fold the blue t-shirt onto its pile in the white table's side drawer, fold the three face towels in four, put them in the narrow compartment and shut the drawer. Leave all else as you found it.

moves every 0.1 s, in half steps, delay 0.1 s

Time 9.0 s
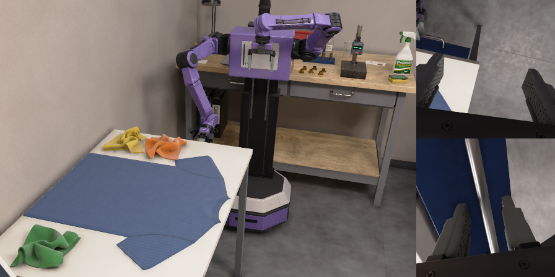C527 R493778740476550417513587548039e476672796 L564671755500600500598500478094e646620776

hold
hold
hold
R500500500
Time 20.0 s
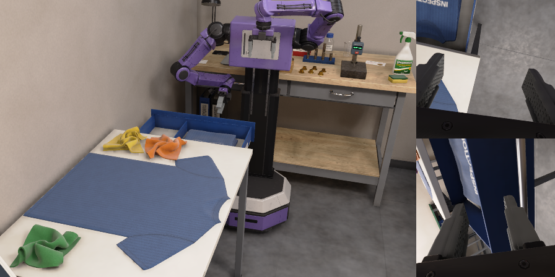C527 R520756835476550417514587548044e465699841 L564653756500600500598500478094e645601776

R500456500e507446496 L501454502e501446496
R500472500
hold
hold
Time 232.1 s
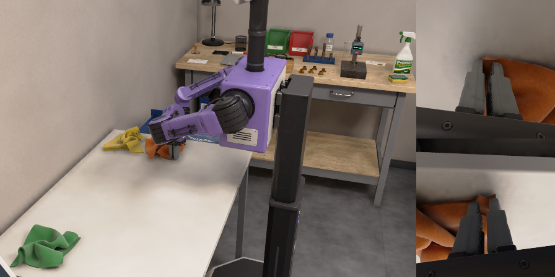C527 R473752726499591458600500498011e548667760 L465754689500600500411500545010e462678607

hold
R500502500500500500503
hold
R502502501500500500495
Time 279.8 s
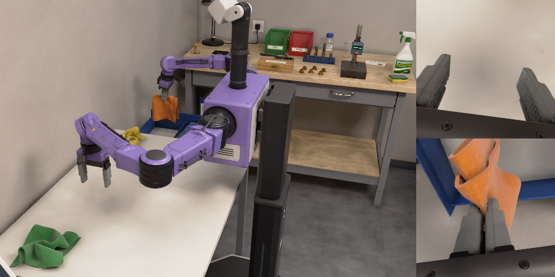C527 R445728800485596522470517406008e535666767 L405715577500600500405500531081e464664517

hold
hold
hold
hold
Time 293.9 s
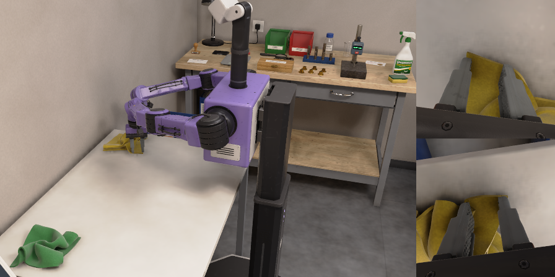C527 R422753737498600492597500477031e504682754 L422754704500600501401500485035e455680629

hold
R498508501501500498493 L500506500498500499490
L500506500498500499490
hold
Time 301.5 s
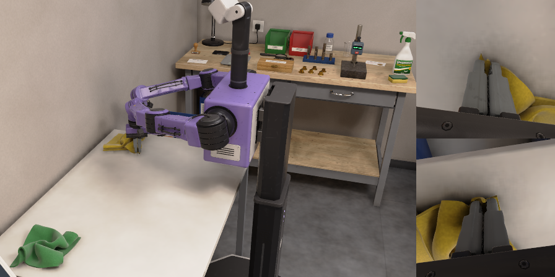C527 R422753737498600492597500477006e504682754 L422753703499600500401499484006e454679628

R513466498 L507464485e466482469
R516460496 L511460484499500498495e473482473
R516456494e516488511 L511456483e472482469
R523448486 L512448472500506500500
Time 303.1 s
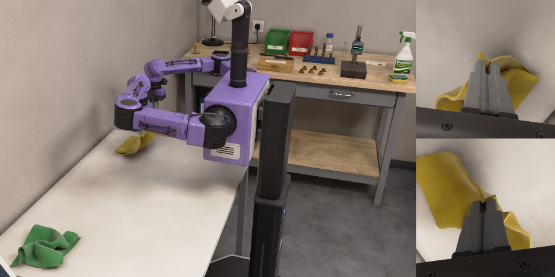C527 R442713718497600492596501473005e517666763 L432713674500600501401499512004e433656589

R542420423499504498500 L520416399498520499500e500456404
R542420421 L520418399498520499500e506456404
R542420421499504498500 L522416400498520499500e512458405
R541420420501504498500 L522418400498520499500e517458407
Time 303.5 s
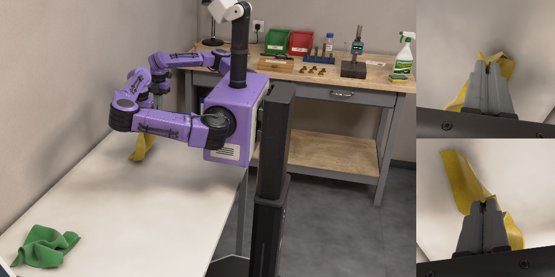C527 R449701707497600492596500471005e515659762 L435701659499600501402499522004e434649574

R541420418 L520420398499520498500e522464406
R537430413 L521430394e527470402
R533442405 L521442389e533478397
R528454400 L522452385e540482395
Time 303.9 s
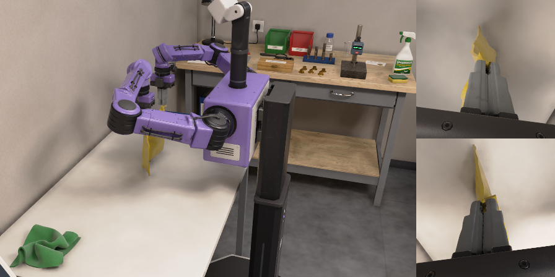C527 R454689694498600492595500470005e511652759 L438690643500600501405499530004e437644559

R525460395 L520458383498502499500e545490392
R523460394 L521460381e551498394
R526460393 L521460381
R525460395 L523460382
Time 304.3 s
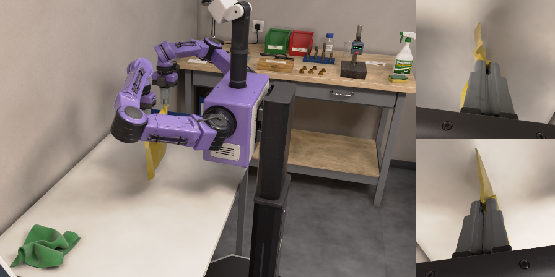C527 R458683678498600492595500470005e503644752 L441683625499600501405499530004e445644542

R525460395 L522460384
R526462393 L522460384
R524464399e459454435 L521462389
R519474424 L516472417
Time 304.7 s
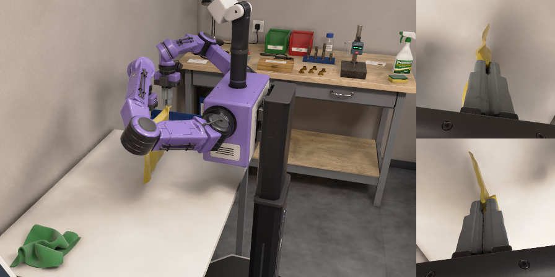C527 R462677662498600492595499470005e496636742 L445677608499600501405499530004e456645527

R511484457
hold
hold
hold
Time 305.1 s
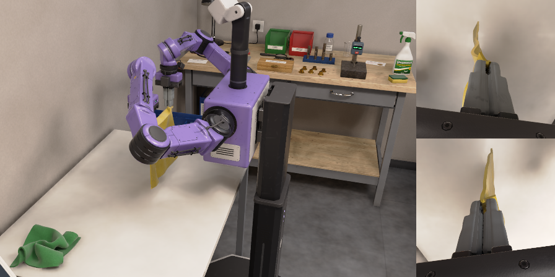C527 R463675656498600492595500470005e493634739 L446675601500600500405499530004e460647523

hold
hold
hold
R501500498 L501500498
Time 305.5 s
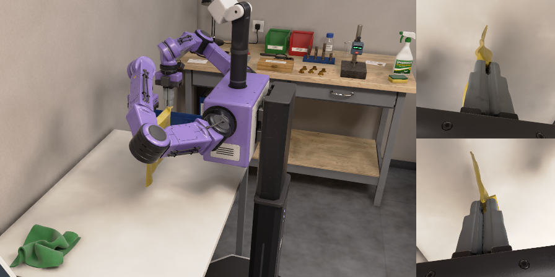C527 R463675656498600492595499470005e493634739 L446675602500600500405500530004e460647523

hold
L501498498
hold
hold
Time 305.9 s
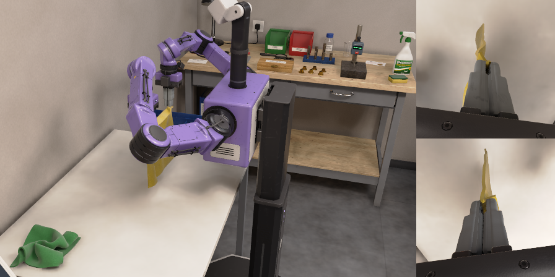C527 R463675656498600492595499470005e493634738 L446675601500600500405500530004e460647523

hold
hold
hold
L500500500
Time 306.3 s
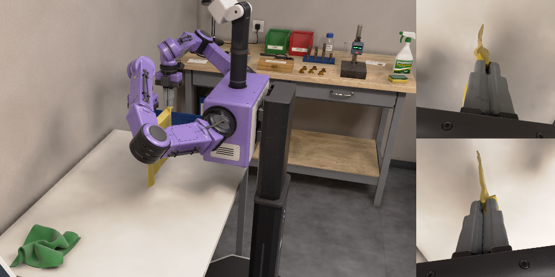C527 R463675656498600492595499470005e493634738 L446675601500600500405500530004e460647523

hold
hold
hold
hold
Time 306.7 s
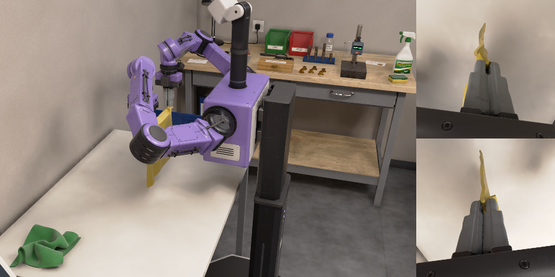C527 R463675656498600492595499470005e493634738 L446675601500600500405500530004e460647523

hold
L500500500
hold
hold
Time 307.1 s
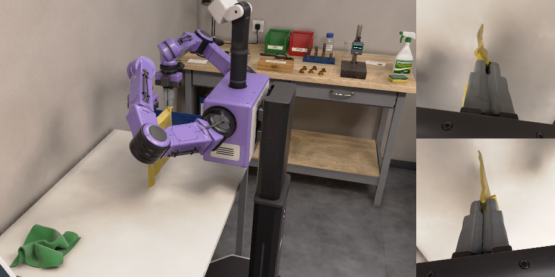C527 R463675656498600492595499470005e493634738 L446675601500600500405500530004e460647523

hold
hold
hold
hold
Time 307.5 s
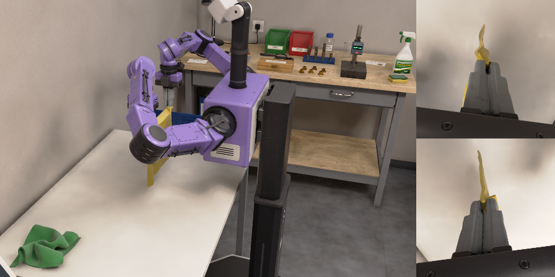C527 R463675656498600492595499470005e493634738 L446675601500600500405500530004e460647523

hold
hold
hold
hold
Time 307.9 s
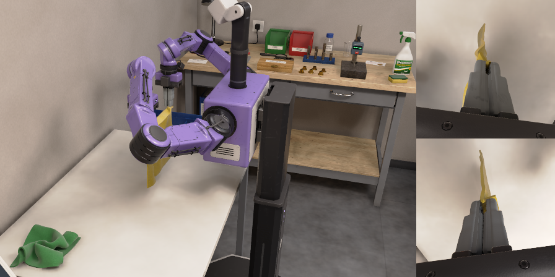C527 R463675656498600492595499470005e493634738 L446675601500600500405500530004e460647523

hold
hold
hold
hold
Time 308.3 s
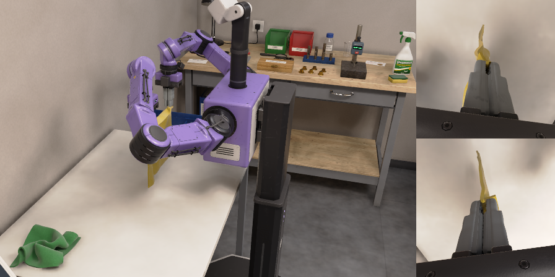C527 R463675656498600492595499470005e493634738 L446675601500600500405500530004e460647523

hold
hold
hold
hold
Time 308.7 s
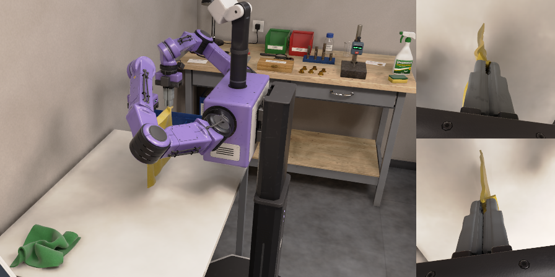C527 R463675656498600492595499470005e493634738 L446675601500600500405500530004e460647523

hold
hold
hold
hold
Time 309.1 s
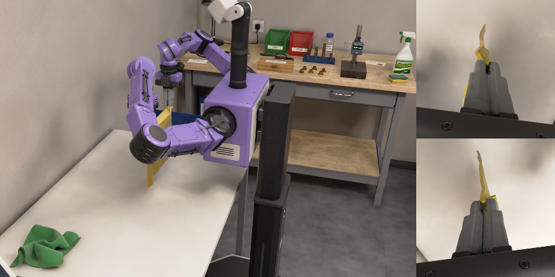C527 R463675656498600492595499470005e493634738 L446675601500600500405500530004e460647523

hold
hold
hold
hold
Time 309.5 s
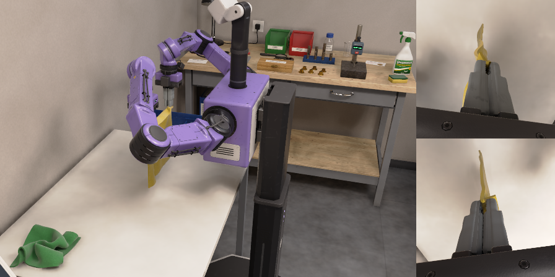C527 R463675656498600492595499470005e493634738 L446675601500600500405500530004e460647523

R499518502 L498520499
R497538503 L496538501
R495556503 L494556500
R490564505e486540511 L489564503
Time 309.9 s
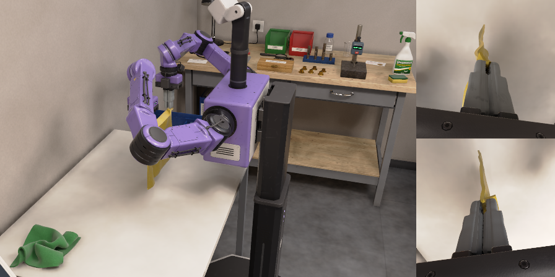C527 R463679656498600492595499470005e493636739 L445679601500600500405500530004e460649522

R477568508e484548512 L477568506500502500500
R464572514e482556511 L464572510
R451574519 L452574515
R446576521 L445576517e477530514
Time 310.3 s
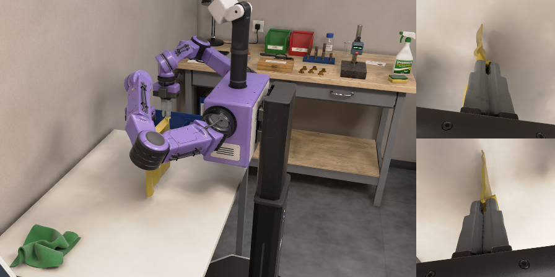C527 R459690658498600492595499470005e490643740 L441690602500600500405500531004e459652523

R444578521 L442576518
R444578521 L440576518
R437576523501502504500 L435574520501500504500
R430574523502502507500e487556500 L429574522502500507500
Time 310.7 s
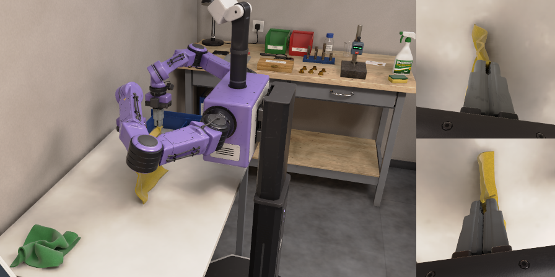C527 R451700661499600492595499470005e488649741 L433700605501600500405501531004e456656524

R423574527503502509500e488558498 L422574525503500509500
R419574528503500511500e489558497 L417574525503502509500
R417574527503500511500e488554492 L417574527505502512500
R417572527503500511500e486554490 L417574527505502512500
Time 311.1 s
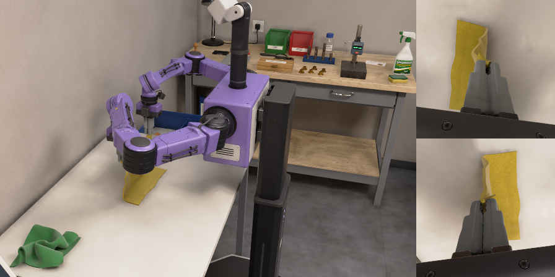C527 R438713665494600493595504469005e486660740 L420713609497600501405497531004e450660530

R419574528503502511500 L417574527505500512500
R419572528503502511500 L417572527503500511500
R421568526503502511500e495530490 L419566526503500511500e473534534
R424562525503500511500e487542480 L424560525505500512500
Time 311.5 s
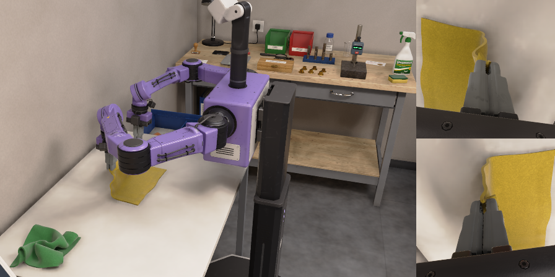C527 R427723668489599494595508469005e484666738 L409723613492600502405492531004e447663533

R428556524503500511500e489542480 L426556524505500512500
R429552522503500509500e490544478 L429554522505500512500
R430552523503502511500 L429552522503500511500
R428552524503502511500 L429552522503500511500
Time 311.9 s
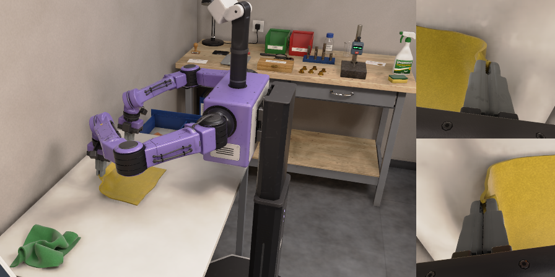C527 R415733672484599496594514469005e482673734 L397733617487599504406486531004e443669540

R428552524505502512500 L428552524503500511500
R430550523505502512500 L429552522505500512500
R434544520e490526470 L433544522505500512500
R440538520502500509500e486524469 L438538519503500511500
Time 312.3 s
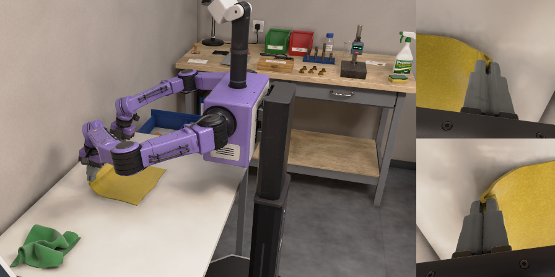C527 R404741676479598498593519468005e480677730 L386741620482598506407481530004e439672546

R442532518502500509500e488524469 L442530518503500511500
R444528519502500509500e488520469 L444528519
R444526519502502509500e489518467 L444528519503500509500
R447524517502502507500e489516466 L445526517e491522537
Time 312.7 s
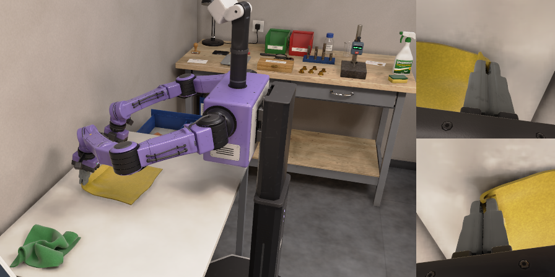C527 R396746679476597499592523468005e478680725 L378746623478597507407477530004e437675552

R461518511 L459520511502500507500
R477510508501500504500
hold
hold
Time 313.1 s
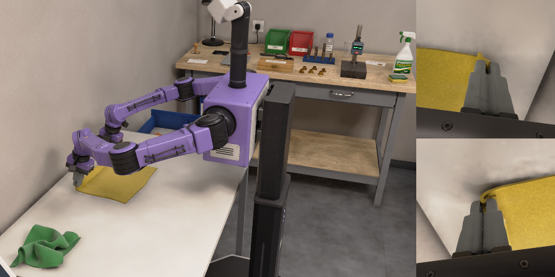C527 R391748680474597499592525468005e477682722 L373748624476597508408475530004e437677555

hold
hold
L499500502
hold
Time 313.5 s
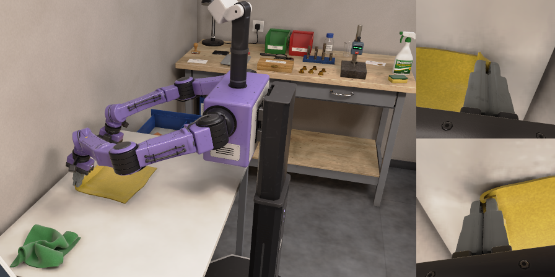C527 R391748680473596499591525468005e477682722 L373748624476597508408474530004e437677555

hold
R499498502
hold
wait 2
R500500500
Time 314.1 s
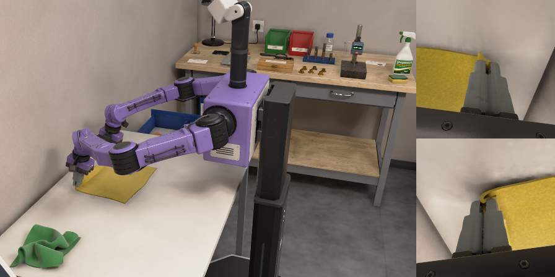C527 R390748680473596499591525468005e477682722 L373748624476597508408474530004e437677555

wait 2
R502484499501500498500 L502484499500500500500
R504468499501500496500 L504468499499500498500
R507454498499500496500 L507454498499500496500
R511448499498500493500 L511448497497500495500
R525444493497500491500 L525442493498500493500
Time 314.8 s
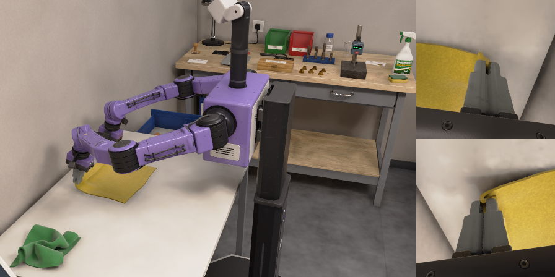C527 R391743680475597499592523468005e477679723 L374743624477597508408476530004e436675555

R541438487497498491500e507474525 L539438489497500491500e504476474
R553436483497498489500e511472533 L553436483495500488500
R562436481497498489500e514476536 L562436481496500486500
R571448478496500486500 L571448478496500486500
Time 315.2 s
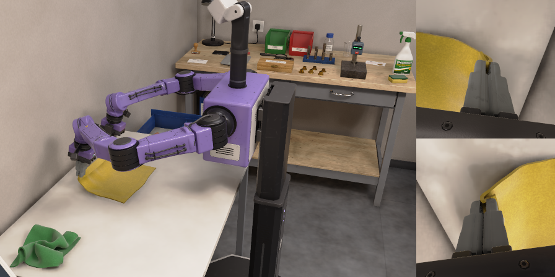C527 R398734678480598497593518469005e478675727 L380734622482598506407481530004e438671550

R580462476496500486500 L578460475496500486500
R585472473496500486500 L585472473496500486500
R587482474496498486500e517486532 L588482472494500486500
R583498475498498487500e515496525 L583498473495500488500
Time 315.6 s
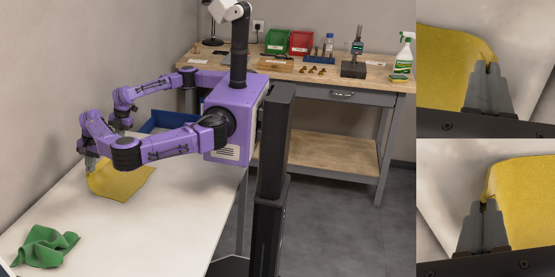C527 R410728674486599495594512468005e481671732 L392728619488599504406487530004e440667544

R575516479497498489500 L576516475495500488500
R569532479 L567532478497500491500
R562538481498500491500 L565540480497500491500e516512475
R561540479498500493500 L562540481498500491500e519518472
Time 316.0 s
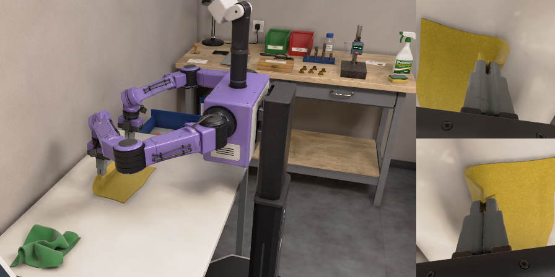C527 R420730671490599494595507469005e482672735 L402731615492600502405492531004e443667540

R560542480498500491500 L562540481498500491500
R558544482498500493500 L556544481498500493500
R551550484498500493500e510528507 L551548484498500493500
R546552487498498493500 L546552485498500493500
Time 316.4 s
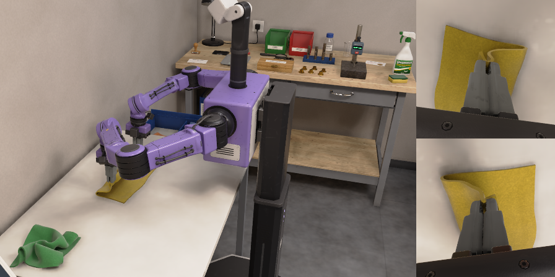C527 R430738668494600493595503469005e484675738 L412738612496600501405496531004e446670535

R541552487498498493500 L542552485496500493500
R530538490 L530538490498500493500
L519522493
R509508498499500498500
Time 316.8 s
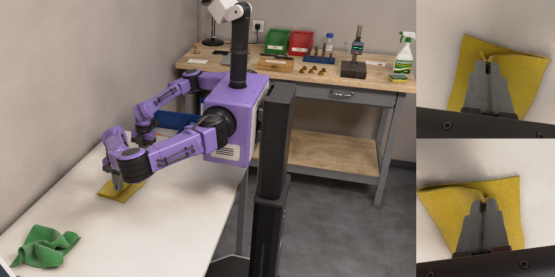C527 R435744666497600492595500470005e485678738 L417744611499600500405499531004e447672534

hold
hold
R500500500 L500500500
hold
hold
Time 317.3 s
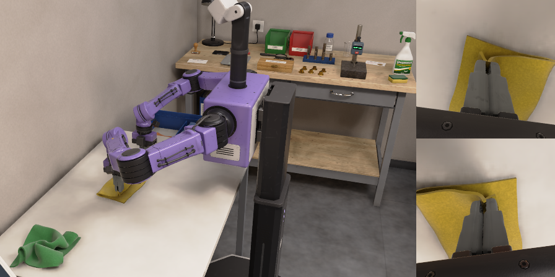C527 R435745666498600492595499470005e486679738 L417745610500600500405500531004e447672534

hold
L499500502
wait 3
R505510497 L501510498
R511520497500498500500 L501520496500498500500
